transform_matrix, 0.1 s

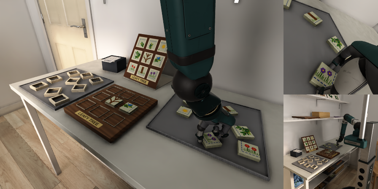R 552 -301 21, 6 6 -100, 77 -64 1, 30, tips 15 15 124, 15 76 125, 6 44 68. Camera 172 -353 351, 66 57 -50, 66 -75 2
matrix: 0.634 0.771 0.061 0.552 0.769 -0.637 0.057 -0.301 0.083 0.010 -0.997 0.021; gripper: 0.030; thumb: 0.015 0.015 0.124; index: 0.015 0.076 0.125; middle: 0.006 0.044 0.068

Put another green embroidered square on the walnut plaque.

matrix: 0.326 0.944 -0.053 0.552 0.930 -0.331 -0.160 -0.299 -0.168 0.003 -0.986 0.021; gripper: 0.015; thumb: 0.015 0.020 0.124; index: 0.016 0.072 0.125
